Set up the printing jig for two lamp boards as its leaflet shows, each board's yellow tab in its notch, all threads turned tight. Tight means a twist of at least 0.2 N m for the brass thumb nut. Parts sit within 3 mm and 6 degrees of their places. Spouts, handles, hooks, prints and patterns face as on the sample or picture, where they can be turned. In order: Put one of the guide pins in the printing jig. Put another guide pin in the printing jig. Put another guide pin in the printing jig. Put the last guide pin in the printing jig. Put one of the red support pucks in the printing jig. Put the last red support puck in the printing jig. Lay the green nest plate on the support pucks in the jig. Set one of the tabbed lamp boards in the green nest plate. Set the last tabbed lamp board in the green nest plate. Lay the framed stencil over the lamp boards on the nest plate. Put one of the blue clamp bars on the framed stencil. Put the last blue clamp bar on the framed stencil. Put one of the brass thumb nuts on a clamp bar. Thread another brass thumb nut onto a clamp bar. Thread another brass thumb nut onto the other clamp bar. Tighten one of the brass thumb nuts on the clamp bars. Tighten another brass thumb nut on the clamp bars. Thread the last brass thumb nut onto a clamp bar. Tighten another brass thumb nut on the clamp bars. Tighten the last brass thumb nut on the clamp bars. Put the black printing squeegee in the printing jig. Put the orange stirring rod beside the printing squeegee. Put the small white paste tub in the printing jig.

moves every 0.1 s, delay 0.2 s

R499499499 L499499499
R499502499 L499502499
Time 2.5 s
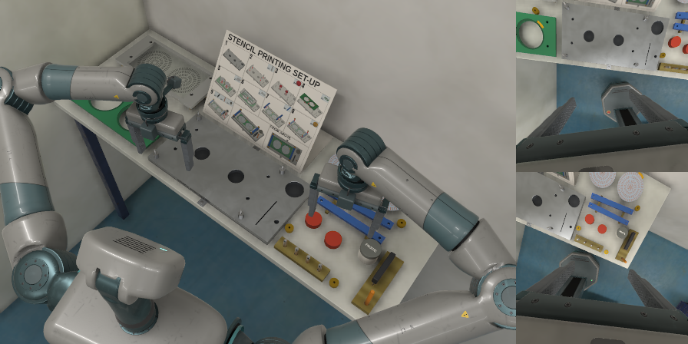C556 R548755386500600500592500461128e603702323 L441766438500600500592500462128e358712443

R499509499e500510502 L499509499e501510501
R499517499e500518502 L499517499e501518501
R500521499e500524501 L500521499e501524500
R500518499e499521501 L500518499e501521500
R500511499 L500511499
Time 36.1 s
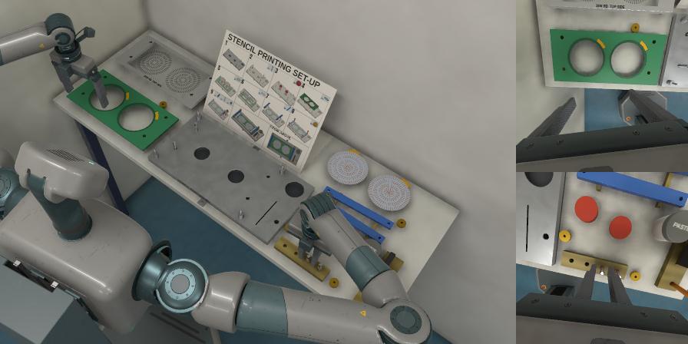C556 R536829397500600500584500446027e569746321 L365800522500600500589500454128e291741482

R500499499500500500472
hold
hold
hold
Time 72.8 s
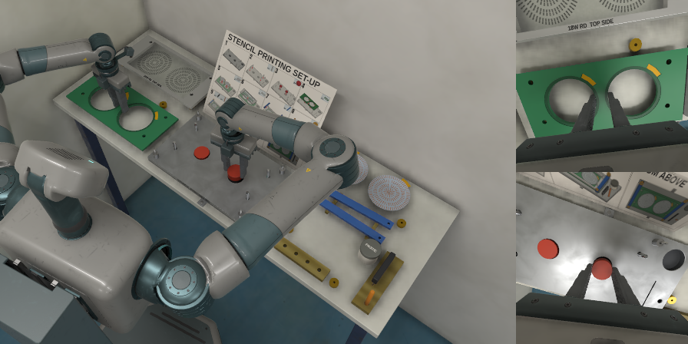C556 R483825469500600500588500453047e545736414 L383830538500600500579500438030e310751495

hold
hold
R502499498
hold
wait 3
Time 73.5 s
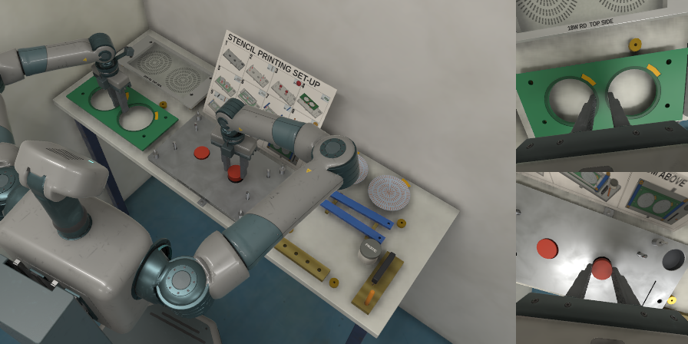C556 R483825469500600500588500453047e545736414 L383830538500600500579500438030e310751495

hold
R500501499501500500500
R500502499
R501504499
R501505499
R501506499
R500506499
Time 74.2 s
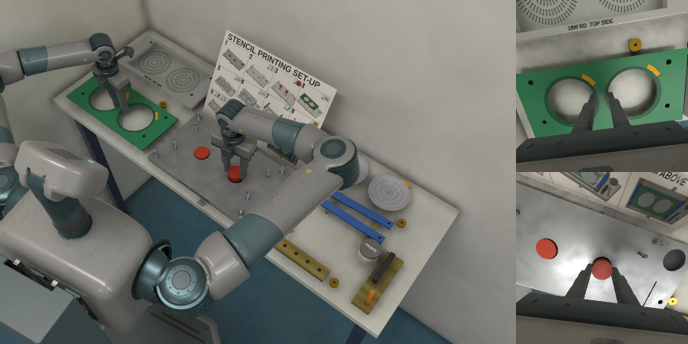C556 R483826469500600500588500453047e545737414 L383830538500600500579500438030e310751495

R500506499
R500506498
R500506498
R500506498
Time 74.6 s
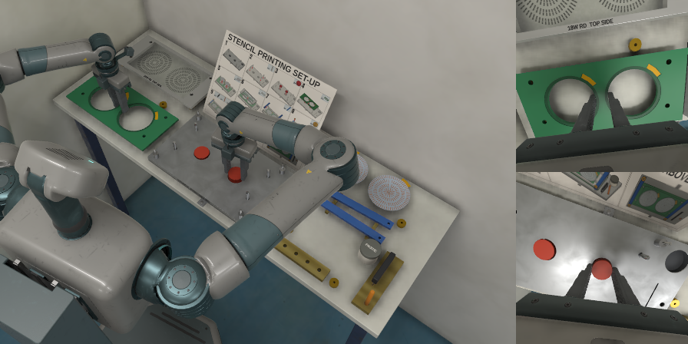C556 R483829469500600500588500453047e545739414 L383830538500600500579500438030e310751495

R501506499
R501504499
R501502499
hold
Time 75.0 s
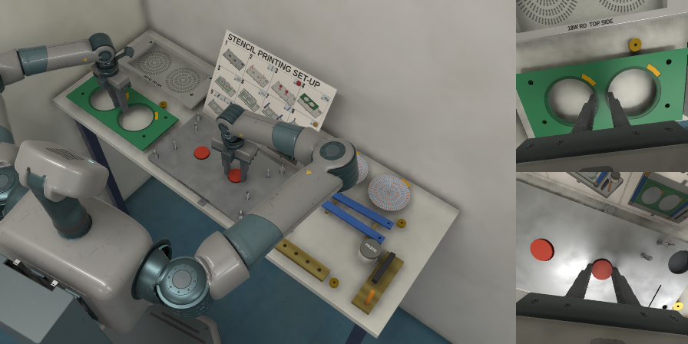C556 R483831469500600500588500453047e545740414 L383830538500600500579500438030e310751495

hold
R500501498500500500518 L500496499
R501500498 L500491499
R501495498 L500481499
R502488498 L501471499
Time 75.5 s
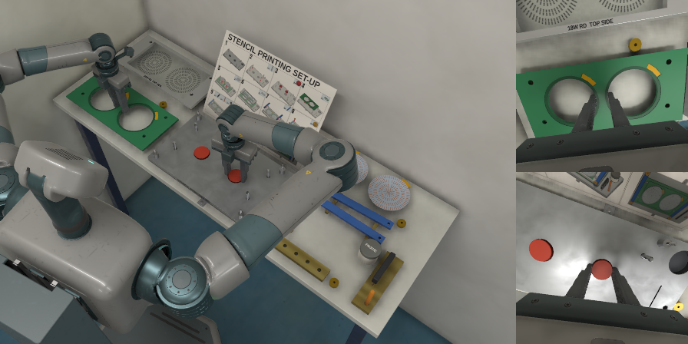C556 R483831469500600500588500453065e545740414 L383830538500600500579500438030e310751495

R507476493501501500500e504483492 L502466498
R514466487501502500500e510477483 L504465496
R527466476500504500500 L511472491
R539472467500505500500 L520480485
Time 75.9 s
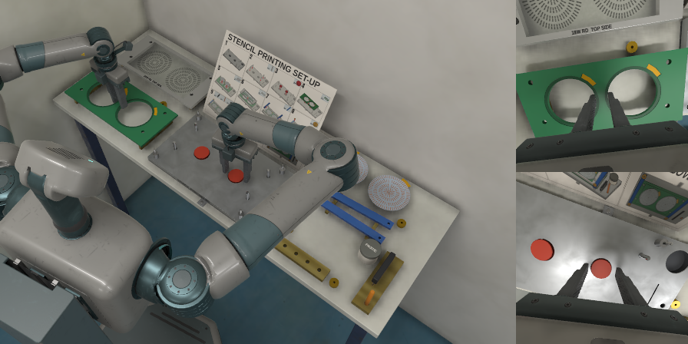C556 R485827468500600500588500453065e547735412 L383822538500600500579500438030e310748495

R551483458500506500500 L532489477e520494509
R558491453500507500500 L542494470e528494512
R561496450500507500500 L549496465
R562499450499508500540 L552497462
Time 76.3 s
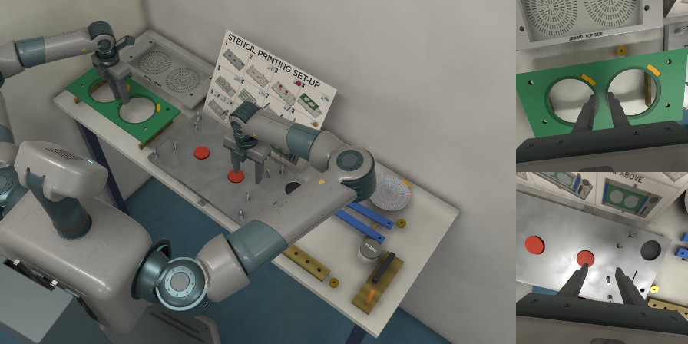C556 R500818456500600501585500447065e558732394 L392816532500600500579500438030e314746497

R565499455499507500540e525507431 L553498461
R568500464499508500540e519507437 L554498461
R570499483500507500533e513507451 L554498462
R571500503500508500500e506506475 L555498462
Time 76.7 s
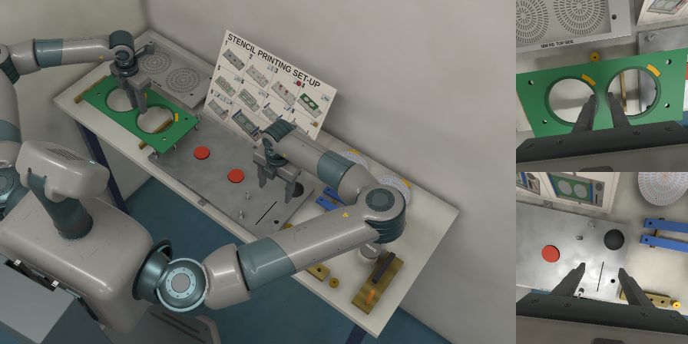C556 R519818442500600501580501441105e567734370 L407816522500600500579500439030e327745501

R567500526500507499500 L554498462
R561501543499508499500 L554498462
R554502554500507499500 L553498462
R549504558500507499500 L553498462
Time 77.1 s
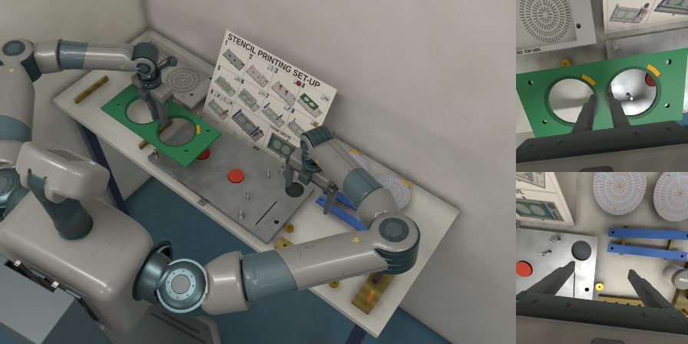C556 R543818444499600501575501434128e569735365 L426816509500600500579500439030e343745505

R544504556501507498500e485505551 L553498461e559499502
R537505550501506498500 L553498461e561498498
R528503538501505498500 L553498461e562497495
R518502526 L552499462
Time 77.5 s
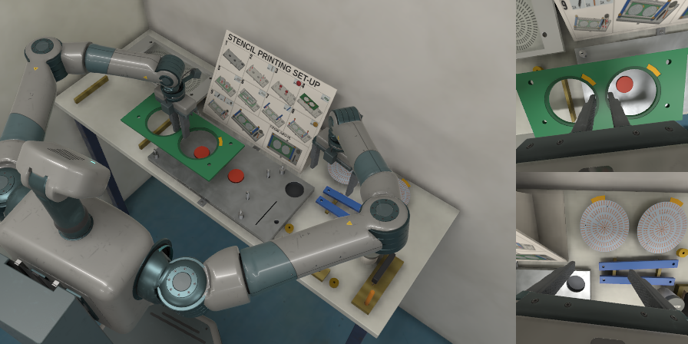C556 R559820463499600500569500428128e565737380 L445816497500600500579500438030e363744506

R509500515 L548502464
L542505469
L531506476
L521506484
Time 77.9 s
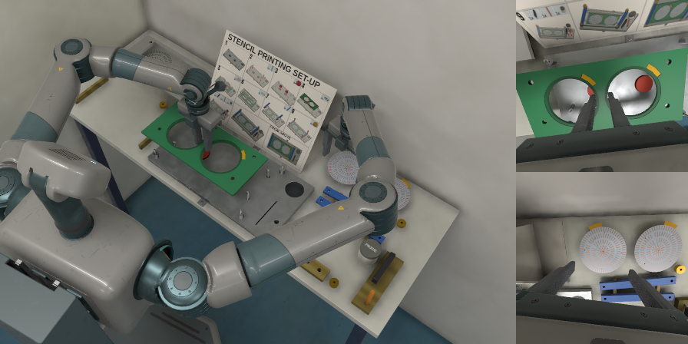C556 R566821471500600500567500425128e562738387 L464818484500600500579500438030e381745503

L510503491
hold
hold
hold
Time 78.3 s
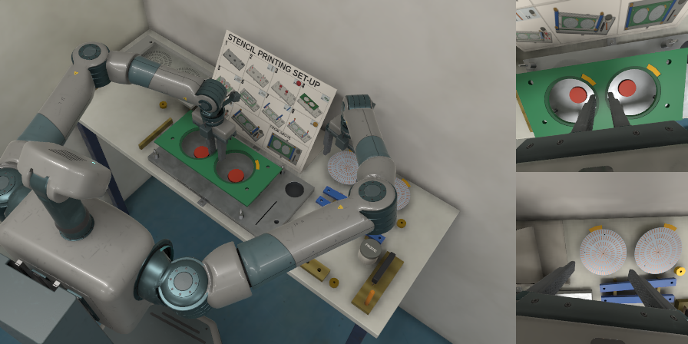C556 R566821472500600500567500425128e562738387 L469819480500600500579500438030e387746502

hold
hold
hold
R497498500
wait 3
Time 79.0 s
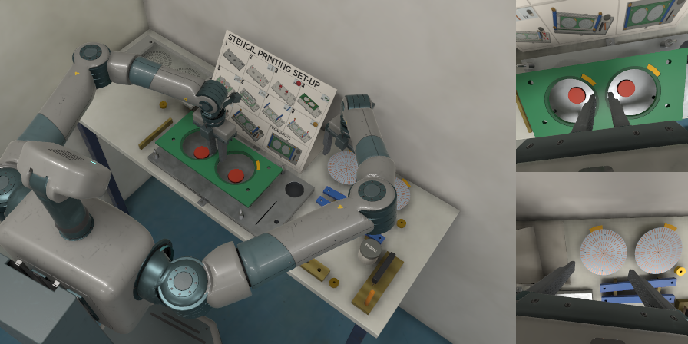C556 R566821472500600500567500425128e562738387 L470820480500600500579500438030e387746502

hold
L499499500
L498500501
L498502501
L498503501501500500500
L498504500
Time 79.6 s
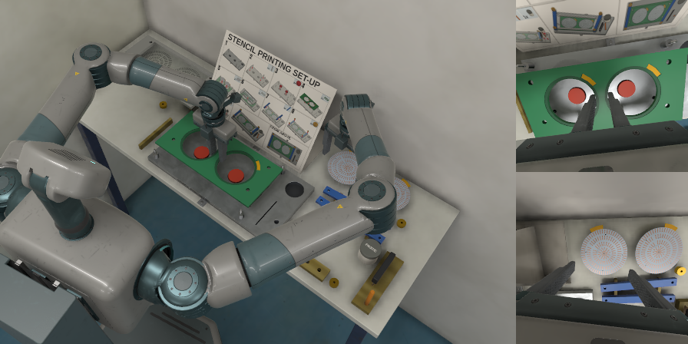C556 R566821472500600501567500425128e562738387 L469820480500600500579500438030e387746502

L499504499
L499505499
L499505499
L499505499
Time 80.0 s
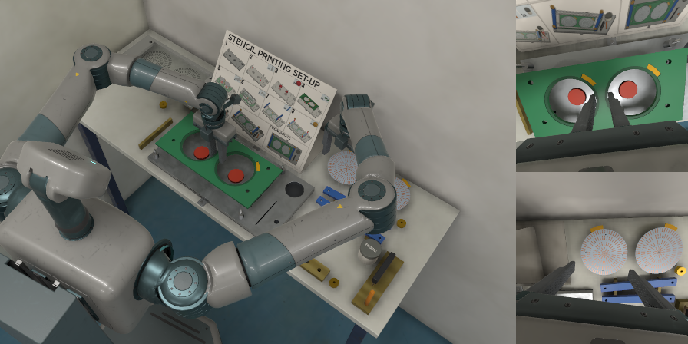C556 R566821472500600501567500425128e562738387 L469822480500600501579501438030e388748502

L499505499
L498505499
L498505500
L498505500
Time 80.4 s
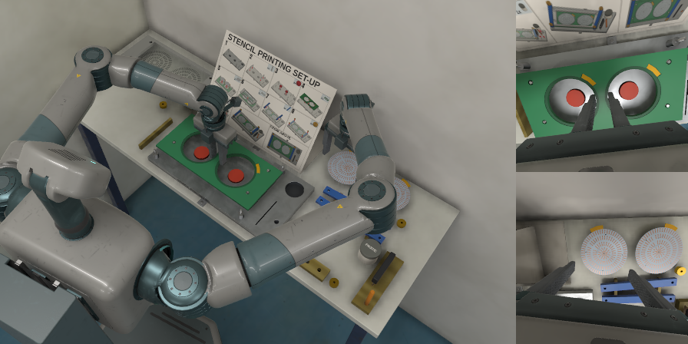C556 R566821472500600500567500425128e562738387 L469825480500600501579501438030e388749502

L499505500
L499505499
L499505499
L498505499
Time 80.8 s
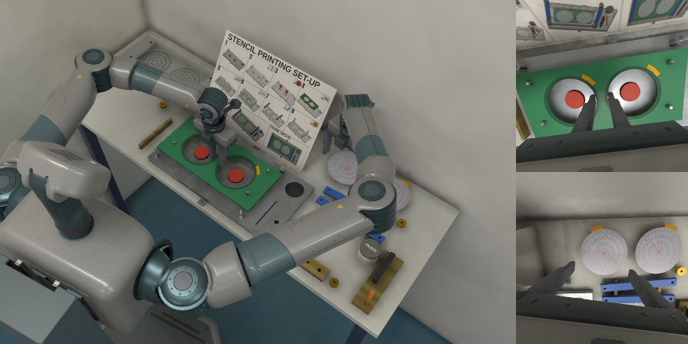C556 R566821472500600501567500425128e562738387 L469827480500600501579500438030e388751502

L498505499
L498505500
L499505500
L499505500
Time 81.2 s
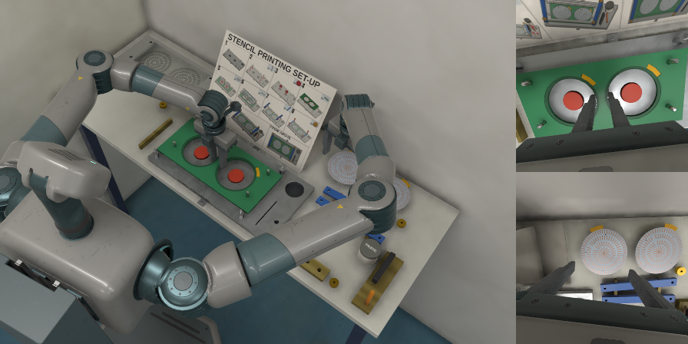C556 R566821472500600501567500425128e562738387 L469830480500600501579501438030e388752502

L499505499
L498504499
hold
hold
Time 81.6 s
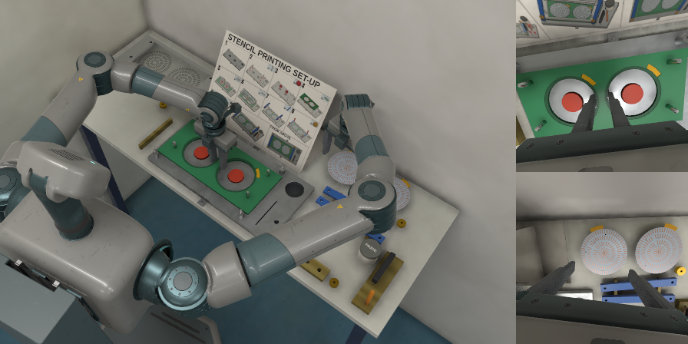C556 R565821472500600501567500425128e562738387 L469831480500600501579500438030e388753502

L499498500
hold
hold
hold
hold
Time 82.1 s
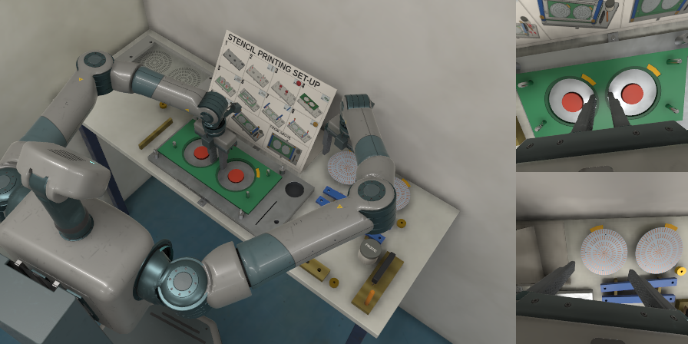C556 R566821472500600500567500425128e562738387 L469831480500600501579500438030e388753502

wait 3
R498499500 L498498499500500500515
R498503500500501500500 L498499499
R498509500500503500500 L498499499
R498519500500505500500 L498498499
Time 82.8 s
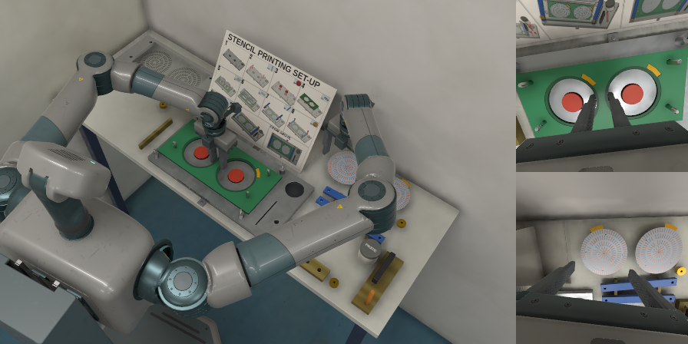C556 R565821472500600501566500425128e562738387 L469831480500600501579500438045e388753502

R498526500500506501500 L498493501
R498525500500506501500 L494480506500496500500
R499519500500505500500 L488467515500492500500
R499510500 L478458529500485500500
